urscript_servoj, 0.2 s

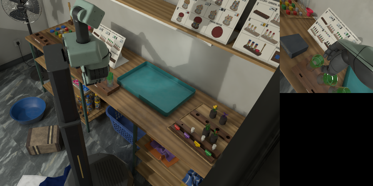R joints -90 39 79 -25 -91 40, 146 707 186, -1 0 -100, 71 70 -1, 32, tips 20 30 148, 31 82 150, 8 82 150, -13 49 75. Torso joints 663. Base. Camera -116 -1086 1400, 28 68 -68, 93 -36 3
servoj([-1.5792, 0.6873, 1.3802, -0.4362, -1.5812, 0.6919])
rq_move(183)
set_thumb([0.020, 0.030, 0.148])
set_index([0.031, 0.082, 0.150])
set_middle([0.008, 0.082, 0.150])
set_ring([-0.013, 0.049, 0.075])
set_torso([0.663])
set_base([0.000, 0.000, 0.0000])

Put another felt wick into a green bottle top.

servoj([-1.5300, 0.5893, 1.5775, -0.4169, -1.6600, 0.6086])
rq_move(182)
set_thumb([0.020, 0.029, 0.148])
set_index([0.031, 0.083, 0.150])
set_ring([-0.013, 0.048, 0.079])
set_base([0.000, 0.000, -0.0002])
